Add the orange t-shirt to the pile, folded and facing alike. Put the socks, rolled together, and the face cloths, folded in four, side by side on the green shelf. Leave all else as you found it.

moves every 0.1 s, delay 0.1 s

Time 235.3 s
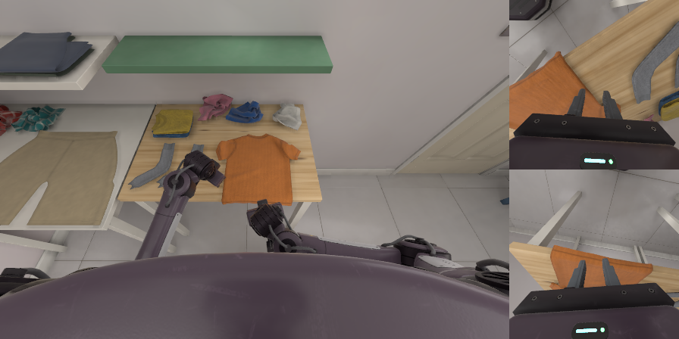C558 R510671312503590544402512482030e591616261 L462666345499594533417481552032e435626241 E500558

R478500494495514508500 L499501513496486494500
R479500493496512507500 L499501511496487495500
R481500493495507503500 L499501509497489496500
R482499493494502500500 L499500508498491497500
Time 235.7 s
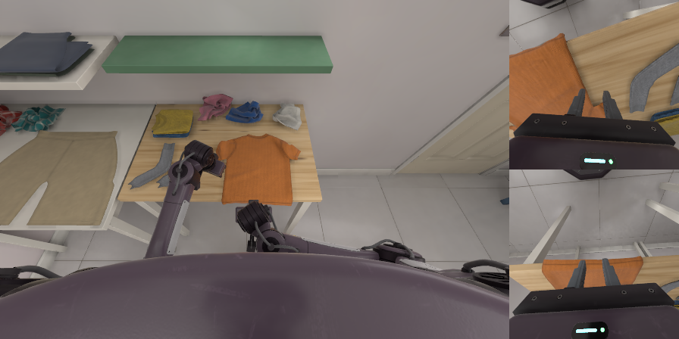C558 R501671309501593537400501500030e581621259 L462666351501596527407491534032e442627247 E500558

R482499492493501499500 L500500508498492497500
R482500492493500499500 L500501507498493497500
R483500492494500499500 L500501507498494497500
R484499491494500499500 L500500506498494497500
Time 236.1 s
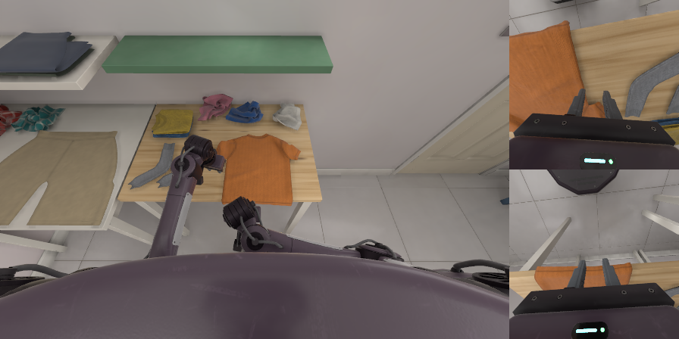C558 R493671306503596527400503501030e572623259 L461667354503597524403497523032e446626252 E500558

R485499491494500499500 L500500505498494498500
R485500492494500499500 L500500505498494498500
R485500492494500499500 L500500505498494498500
R486500491495500499500 L500500504498495498500
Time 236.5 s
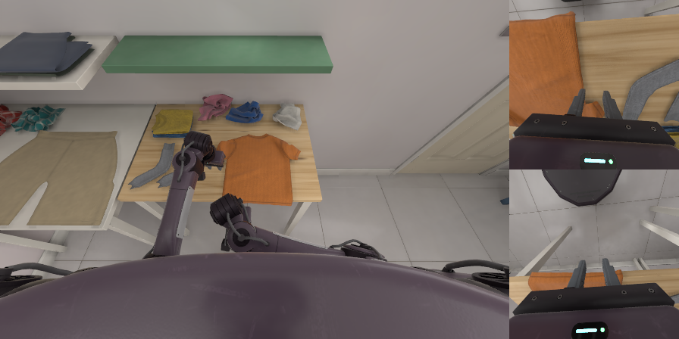C558 R486671303505598518400505501030e563624259 L461668357504598521401501514032e448625256 E500558

R488500491495500499500 L501500503498495498500
R489499492495500499500 L501500503499495498500
R489499493496500499500 L500500503499496498500
R490500493496500499500 L500500502499496498500
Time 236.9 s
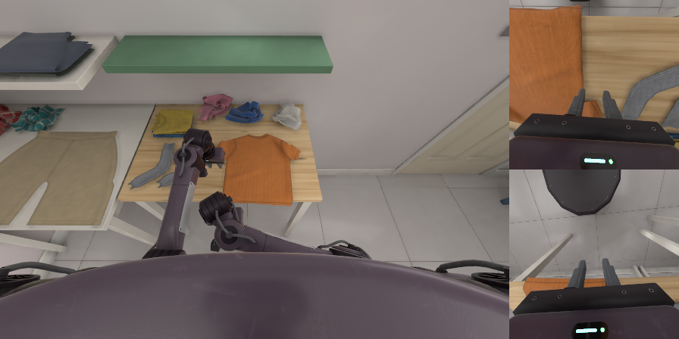C558 R480671300507599510400506501030e556624259 L461668359506598519400505507032e450624259 E500558

R491499493496501500500 L501500502499496498500
R493499495 L501500501499497499500
R497499497499500500500
hold
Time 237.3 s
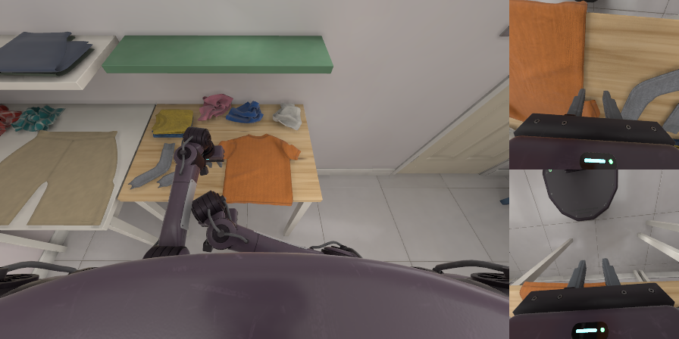C558 R476671298507600505400507502030e551624258 L461668360507598518400507501032e451624260 E500558

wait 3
R501500500
hold
R501500499
hold
